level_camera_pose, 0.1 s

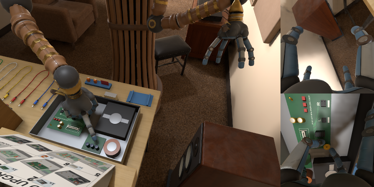R -266 696 432, -5 99 9, 88 0 48, 28, tips 0 -24 179, 142 0 161, 0 24 179, -143 0 160. L 422 524 616, -1 82 -58, -100 0 2, 195, tips 0 110 179, 110 0 179, 0 -110 179, -110 0 179. Base. Camera 753, 0 78 63, 100 0 0
R434674358495599509588500548028t500500500i500500500m500500500r500500500 L606631404499582442400500502195t500500500i500500500m500500500r500500500 B500500500

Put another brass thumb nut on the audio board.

R434671359495599509588500548028i503500497r497500498
